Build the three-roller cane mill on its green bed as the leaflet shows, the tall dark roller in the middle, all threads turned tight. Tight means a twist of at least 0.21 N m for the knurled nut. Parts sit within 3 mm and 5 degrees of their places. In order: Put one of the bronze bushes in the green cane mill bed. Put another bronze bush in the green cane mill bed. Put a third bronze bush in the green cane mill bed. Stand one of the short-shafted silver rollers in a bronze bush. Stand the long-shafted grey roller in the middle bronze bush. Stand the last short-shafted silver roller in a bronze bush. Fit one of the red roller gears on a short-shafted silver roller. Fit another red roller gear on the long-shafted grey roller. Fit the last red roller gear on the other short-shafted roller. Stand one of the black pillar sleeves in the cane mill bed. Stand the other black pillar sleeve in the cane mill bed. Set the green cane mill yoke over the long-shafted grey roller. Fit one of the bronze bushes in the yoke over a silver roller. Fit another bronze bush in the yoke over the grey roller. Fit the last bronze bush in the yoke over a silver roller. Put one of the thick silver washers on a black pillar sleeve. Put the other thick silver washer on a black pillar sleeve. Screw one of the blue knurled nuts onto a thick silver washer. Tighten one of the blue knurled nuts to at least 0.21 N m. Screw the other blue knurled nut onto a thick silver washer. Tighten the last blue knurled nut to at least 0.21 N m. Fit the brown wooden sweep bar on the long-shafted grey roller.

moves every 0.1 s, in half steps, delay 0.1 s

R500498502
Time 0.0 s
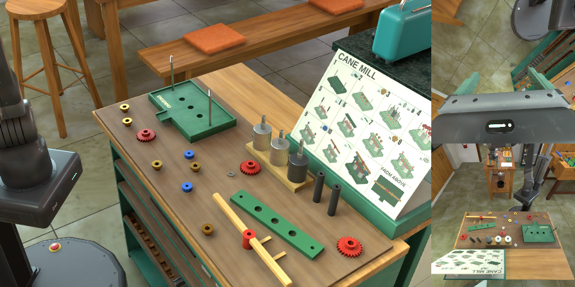C539 R385674414500600500520500598110e369594503

B501498503
B503493512
B506486523
B510480535
B513474545
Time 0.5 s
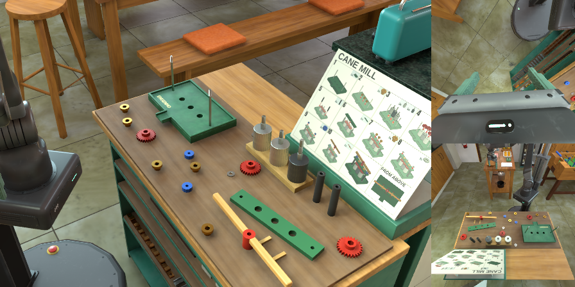C539 R393674412500600500514500599110e371594499

B516468555
B518463563
B520460570
B522457575
B524455578
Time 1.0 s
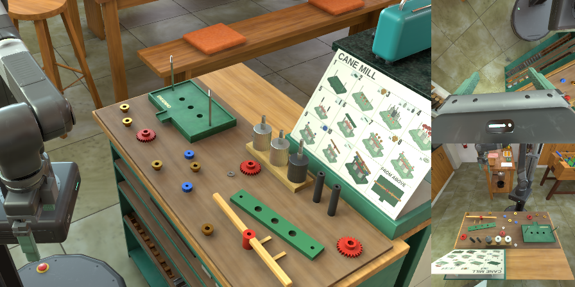C539 R431674405500600500487500599110e384594484

R502500502 B524455579
B524455579
B523456577
B522458573
B520462567
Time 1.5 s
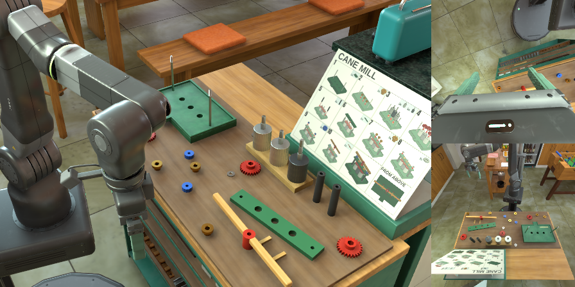C539 R467674408500600500462500593110e404594472

B517466560
B514471551
B511476541
B508482530
B505489518
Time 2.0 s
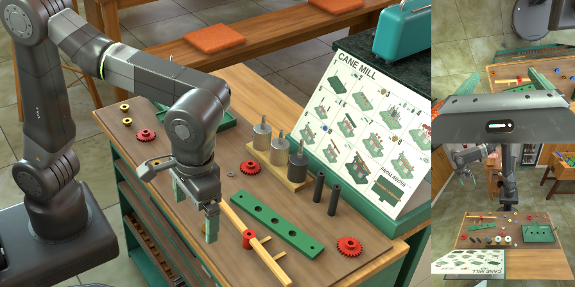C539 R492674416500600500446500584110e417594468

B502496507
hold
hold
hold
hold
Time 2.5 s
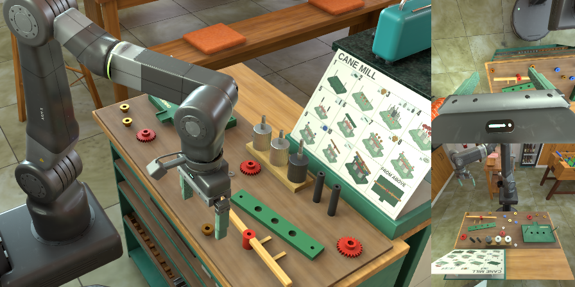C539 R493674416500600500446500584110e418594467

hold
hold
R496492520500500500460
R495488542500500500460
R494494570500500500460
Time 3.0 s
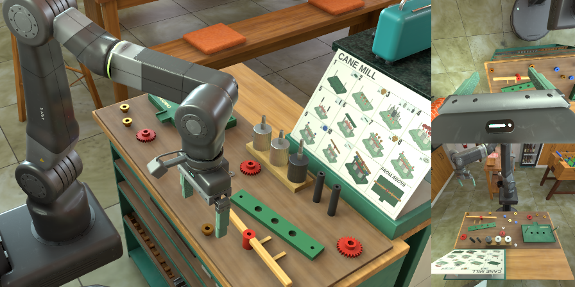C539 R492673420500600500446500584110e416593469

R491508590
R490520602500500500460
R489528605500500500470
R489532605
R489534605
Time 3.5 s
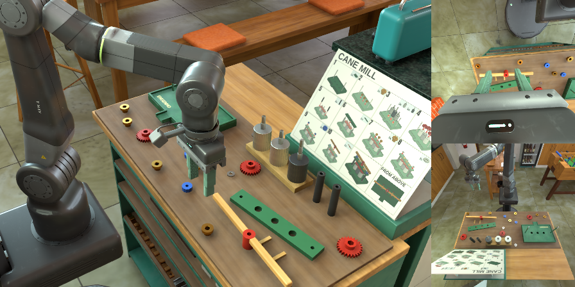C539 R490679446500600499446500584050e407592475

R490536604
R492538604
R492540602
R492542602
R490546602
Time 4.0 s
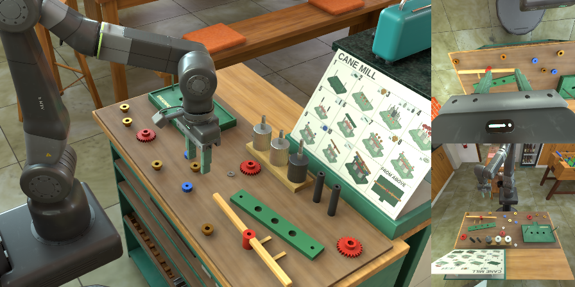C539 R488689474500600499446500584050e404591478

R492548602502500498500
R492548600
R492550598
R493554596
R493556596
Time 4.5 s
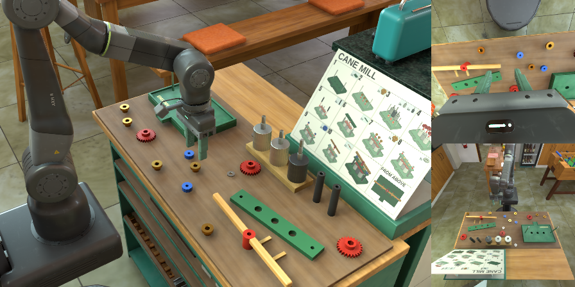C539 R486703500500600499446501584050e411592483

R493560594
R491562590
R492568586
R494572582
R495576572
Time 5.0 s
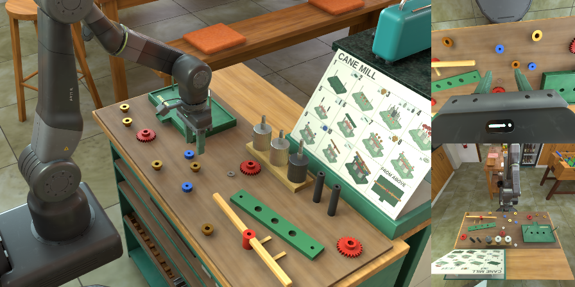C539 R484720523500600499446501584050e423596497

R495576558
R498568536
R500554518
R499530506
hold
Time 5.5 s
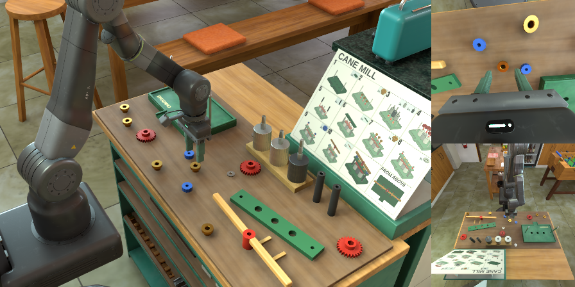C539 R483736533500600500446500584050e433602509

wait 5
R498498500
hold
hold
hold
R500526496
R500552496
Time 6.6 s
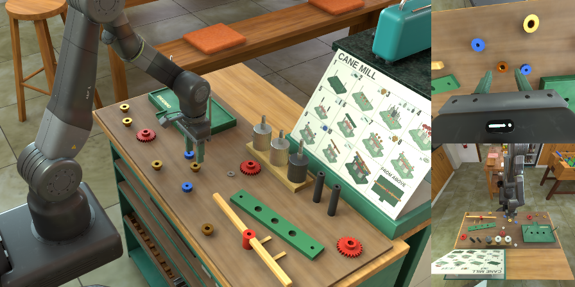C539 R483736533500600500446500584050e434603510

R500550498
R498530498
R498514498
hold
hold
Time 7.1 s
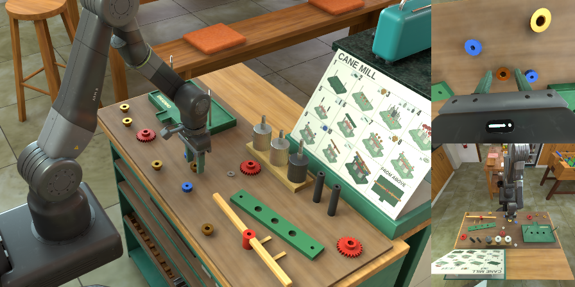C539 R483746532500600500446500584050e440607514

R498498500500500500460
R498498500500500500460
R500498498500500500460
R500498498500500500460
R498498498500500500470
hold
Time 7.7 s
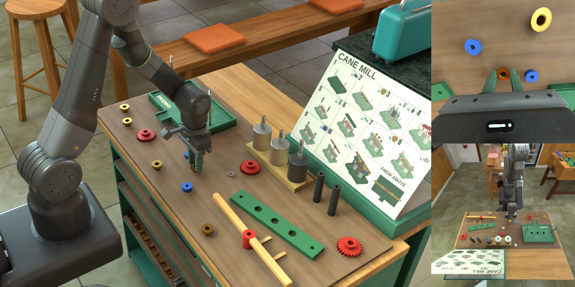C539 R483745532500600500446500584029e440607514

hold
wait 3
R498478504
R493456509
R482442530
R472440553
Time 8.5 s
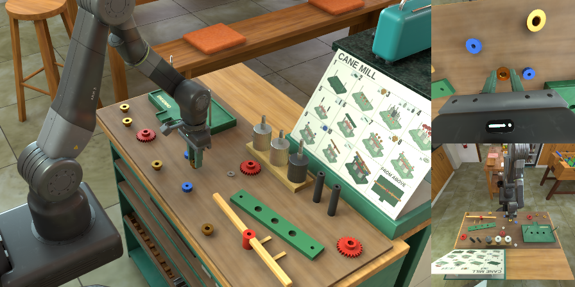C539 R482739534500600500446500584029e434603511

R463446576
R461456588
R466466599
R472474603
R478482604
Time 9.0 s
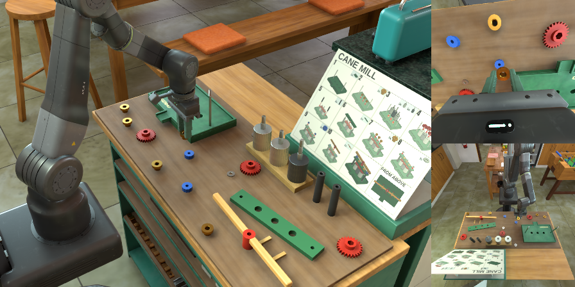C539 R474727556500600499446501584029e424602516

R483488607
R493494608
R501498609
R508506606
R514514604
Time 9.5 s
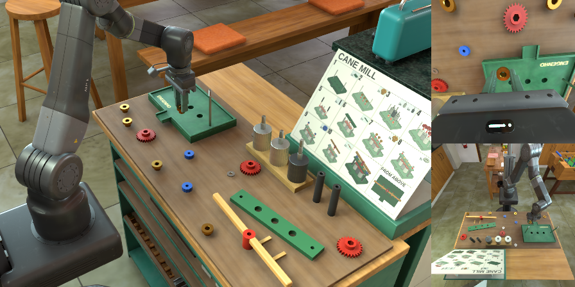C539 R471726586500600499446501584029e425611532

R519524597
R520534583
R516540554
R511538529
R505522511
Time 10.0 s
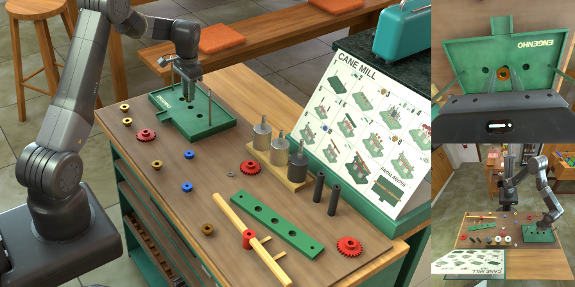C539 R476734607500600499446501584029e430624547

hold
R498498496
hold
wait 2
R500498496
hold
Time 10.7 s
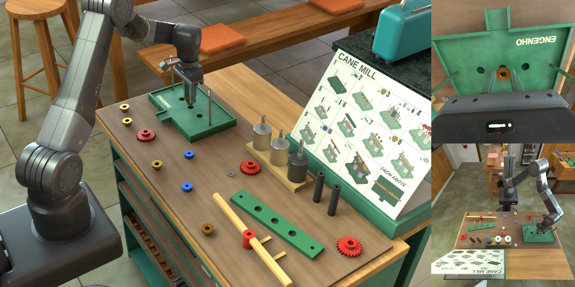C539 R476736608500600500446500584029e430624547

hold
hold
R500508498
R500518498
R500522498
R500518498
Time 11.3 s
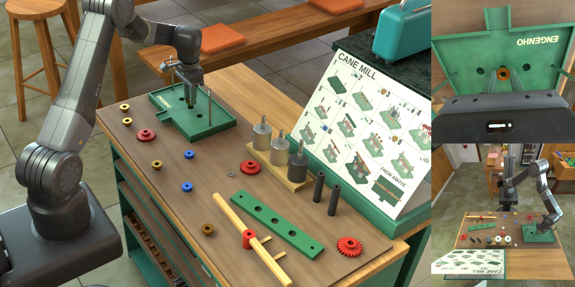C539 R477740608500600500446500584029e431626549

R500514496
R500510496
R498508498
R498508498
hold
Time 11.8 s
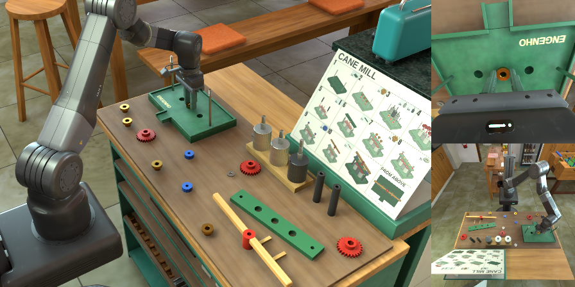C539 R477743608500600500446500584029e432628550

hold
R500500498500500500514
hold
hold
hold
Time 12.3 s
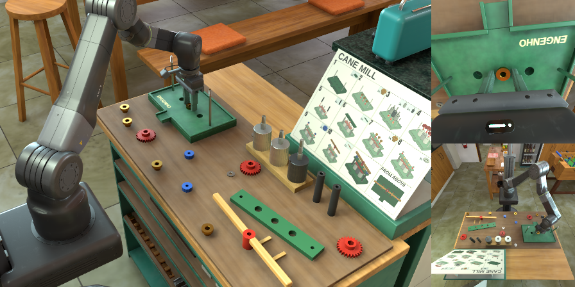C539 R477744608500600500446500584043e432628550

hold
hold
R496476498
R486456498500500500507
R460446497
R434450498
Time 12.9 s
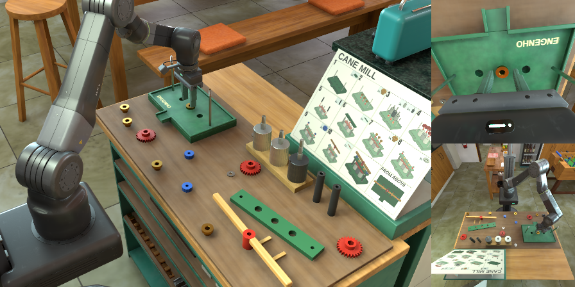C539 R473737608500600500446500584050e428623547

R412458498
R400470498
R394480497
R392488497
R392496497
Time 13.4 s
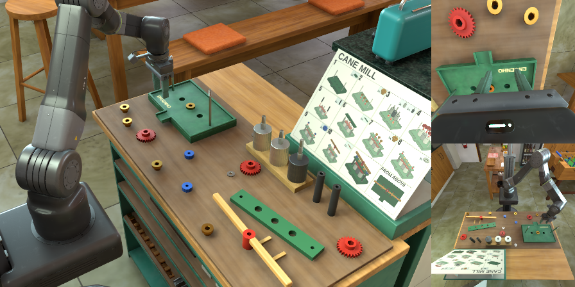C539 R446730608501600500446501584050e414615542

R393502499
R400510498
R408518497
R432524498
R458528497
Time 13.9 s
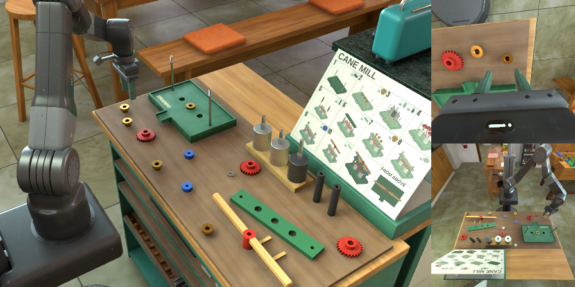C539 R421734608501600500446501584050e401613542

R480518498
R494506497
hold
hold
R502526500
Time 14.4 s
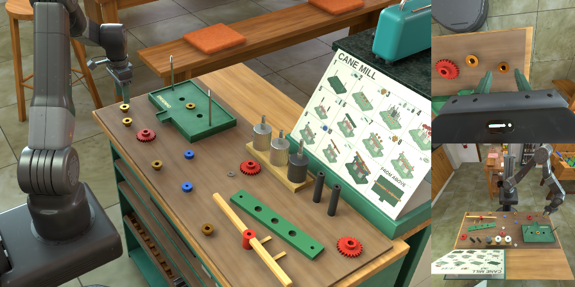C539 R419736608500600500446500584050e400614543

R502550500
R502550500
R500530498
R500512496
hold
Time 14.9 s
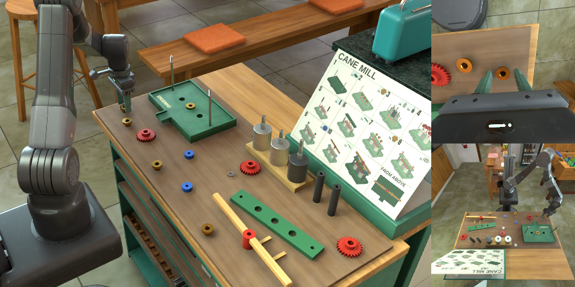C539 R419746608500600499446501584050e401619549

R500498498
R500498500502500500460
R500498498502500500460
R500498498500500500460
hold
R498500498500500500460
